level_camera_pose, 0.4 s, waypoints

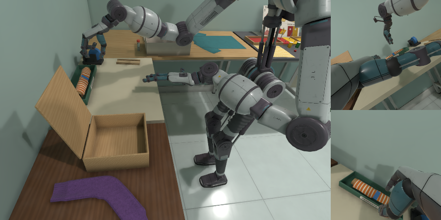R -353 436 952, -9 99 -11, -98 -11 -18, 30, tips 22 23 153, 22 93 155, 8 54 92. L 33 565 823, -47 88 6, 89 46 3, 119, tips 155 -9 50, 37 -177 119, 6 -190 125. Base. Camera 1384, 4 64 77, 100 -6 0
R412609488491599489402489482030t500500500i500500500m500500500 L508641456453588506589546503119t500500500i500500500m500500500 B500500500

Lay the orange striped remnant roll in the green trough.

R432601498492599489402490482030i500499500 L508641456453588506588546503119i501499500
